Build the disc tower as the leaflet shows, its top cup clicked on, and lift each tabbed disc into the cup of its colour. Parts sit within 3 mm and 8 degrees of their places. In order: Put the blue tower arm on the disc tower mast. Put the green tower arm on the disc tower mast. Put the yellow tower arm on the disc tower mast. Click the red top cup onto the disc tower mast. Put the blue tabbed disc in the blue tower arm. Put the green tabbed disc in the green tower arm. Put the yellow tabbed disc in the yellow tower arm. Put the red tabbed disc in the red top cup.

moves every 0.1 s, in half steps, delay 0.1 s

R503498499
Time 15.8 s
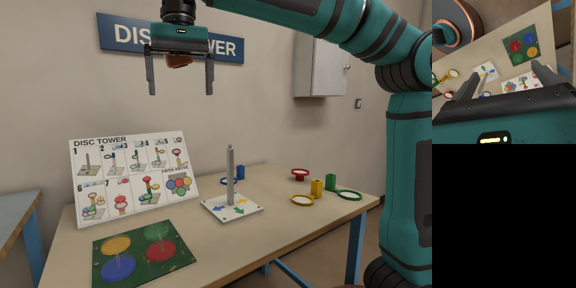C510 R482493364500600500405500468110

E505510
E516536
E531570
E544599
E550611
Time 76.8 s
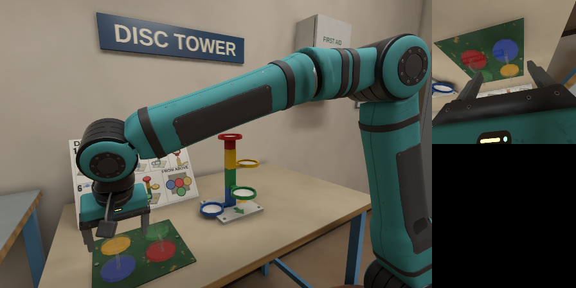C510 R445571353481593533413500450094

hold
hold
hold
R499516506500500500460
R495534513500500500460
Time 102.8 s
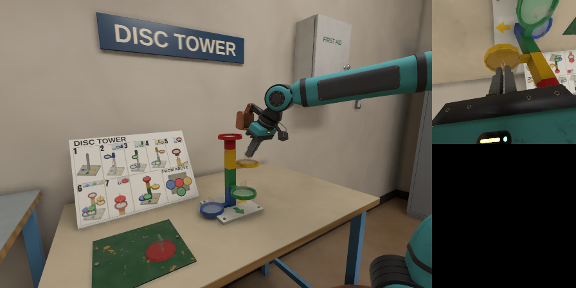C510 R529545436462587531430494429006

hold
hold
hold
R511486486501502499512
R520472472500502497500
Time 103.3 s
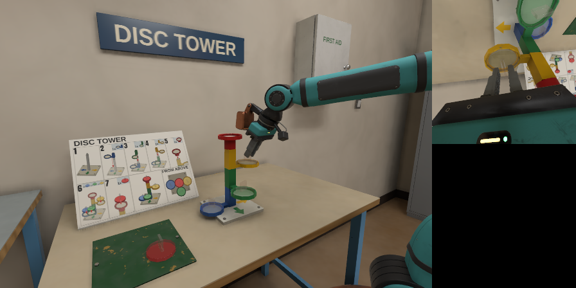C510 R530545436462587531430494429028

R524458445500504497500
R518452422497506497500
R494460401496508496500
R466472389497510494500
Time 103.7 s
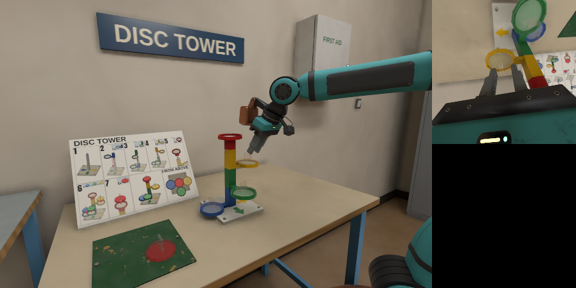C510 R532539429464588531428495431031

R434492384496512493500
R405508382495512493500
R383524382495512493500
R368536381495512493500
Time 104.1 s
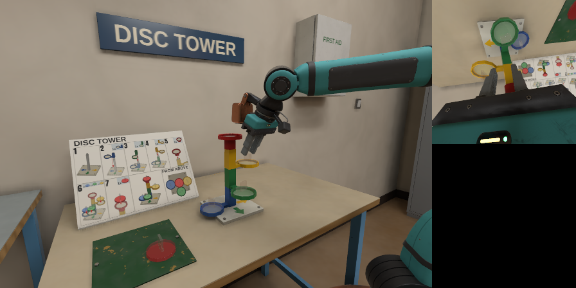C510 R523537411469590532424497435031

R356546382495512493500
R350554384495512493500
R347560387494510495500
R348568389494510495500
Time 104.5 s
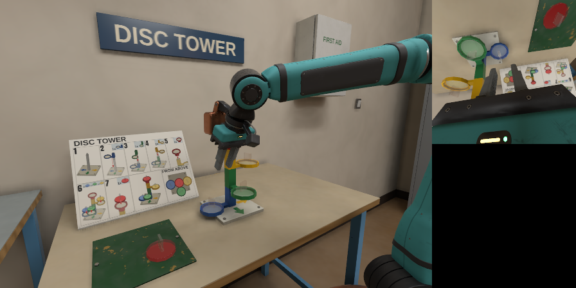C510 R501544394474591532419498441031

R354576391494510495500
R357586394495512494500
R369596401495512494500
R390604413493510496500
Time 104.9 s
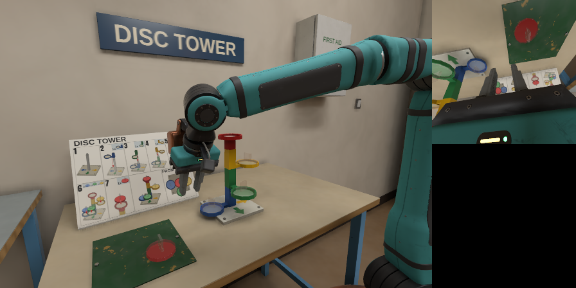C510 R479556378479593531416500446031

R416602430495508497500
R447588453
R471566471498504499500
hold
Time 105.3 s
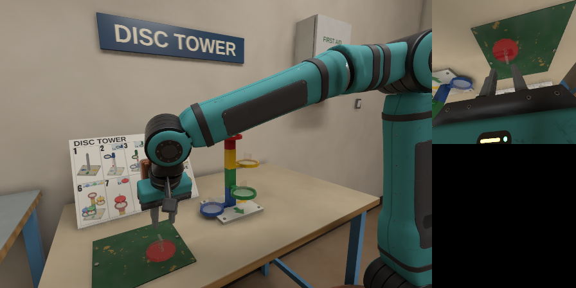C510 R465571367483594530414501449031

R497516494
hold
hold
hold
hold
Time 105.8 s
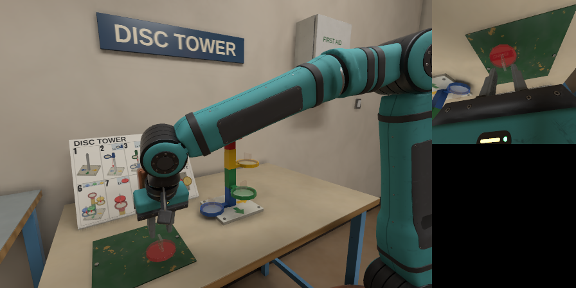C510 R464574366483594530413500450031

hold
hold
R504498500
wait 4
R499514506
R495532513499498502500
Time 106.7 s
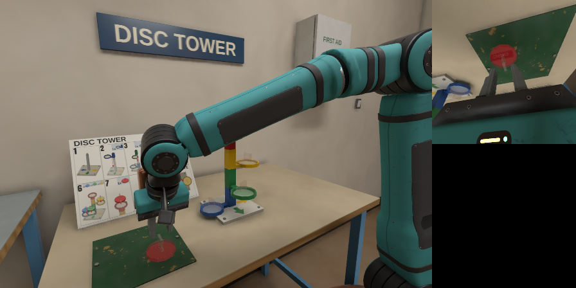C510 R465575366483594530413500450031

R491546516
R491548516
R493540512500500500500
R495530509
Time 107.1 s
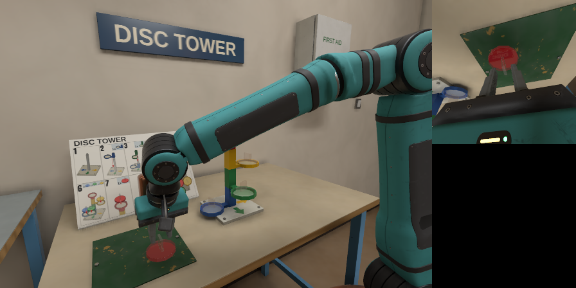C510 R463580368483594529414500449031

R499518506
R501508503
hold
hold
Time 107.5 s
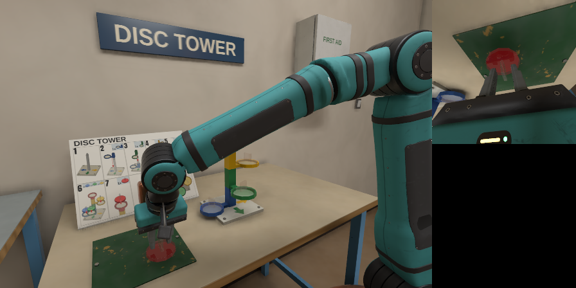C510 R462585370483594529414500450031

hold
R503498499500500500470
hold
hold
hold
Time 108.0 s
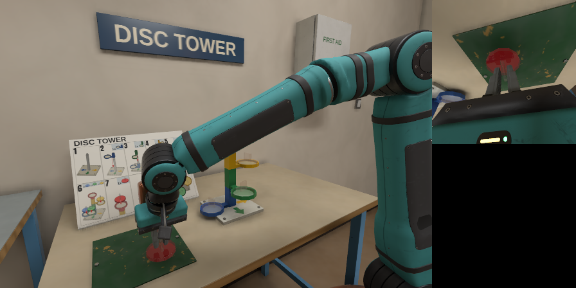C510 R462585370483594529414500450006

hold
R501496498
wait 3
R504480500
R509458505500498500500
R518428517
